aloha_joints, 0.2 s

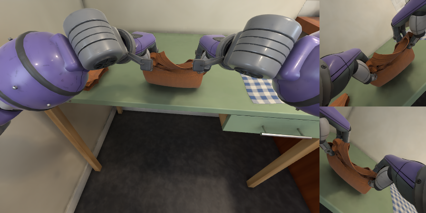R joints 114 43 -71 122 31 -78 68, 597 -72 923, 41 7 -91, 90 15 42, 4, tips 16 39 123, 21 59 125, 4 59 125, -13 54 122. L joints 100 41 -55 122 31 -78 53, 596 73 922, 41 -11 -91, -87 24 -42, 5, tips 16 -39 123, 21 -59 125, 4 -59 124, -13 -54 122. Torso joints 264. Base. Head 6 46. Camera 208 8 1147, 69 7 -72, 10 -100 0
[1.752, 0.709, -0.954, 2.137, 0.544, -1.356, 0.919, 0.05, 0.016, -0.039, 0.123, 0.021, -0.059, 0.125, 0.004, -0.059, 0.124, -0.013, -0.054, 0.122, 1.996, 0.747, -1.246, 2.137, 0.545, -1.366, 1.179, 0.04, 0.016, 0.039, 0.123, 0.021, 0.059, 0.125, 0.004, 0.059, 0.125, -0.013, 0.054, 0.122, 0.264, 0.000, 0.000, 0.000, 0.100, 0.800]

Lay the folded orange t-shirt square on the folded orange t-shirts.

[1.780, 0.699, -0.946, 2.110, 0.590, -1.373, 0.897, 0.00, 0.016, -0.047, 0.120, 0.020, -0.053, 0.123, 0.004, -0.058, 0.124, -0.013, -0.055, 0.122, 2.015, 0.738, -1.237, 2.112, 0.586, -1.371, 1.155, 0.00, 0.016, 0.047, 0.120, 0.021, 0.053, 0.123, 0.004, 0.057, 0.124, -0.013, 0.054, 0.122, 0.264, 0.000, 0.000, 0.000, 0.097, 0.800]
